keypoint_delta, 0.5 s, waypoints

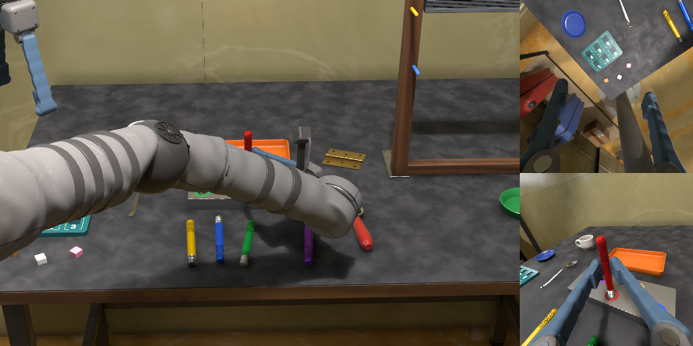R -21 806 1329, -52 16 84, 85 0 53, 12. L -383 625 1241, 0 100 0, 69 0 -72, 124. Camera 905, 0 53 85, 100 1 0

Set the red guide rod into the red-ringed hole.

R496506498517499511496499497 L500500500
